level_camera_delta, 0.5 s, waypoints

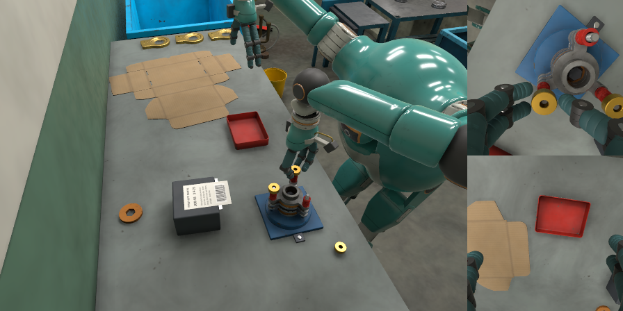R 22 443 888, 0 100 0, 39 0 -92, 126, tips 0 -75 146, 12 74 147, -12 74 147. L 146 592 559, -1 100 -1, -69 -1 -72, 27, tips 0 23 145, 12 -21 146, -12 -22 146. Base. Camera 715, -1 70 72, 100 1 0

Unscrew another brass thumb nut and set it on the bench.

R500500501 L499500503499636499506t500504500i500497500m500497500 B500500500
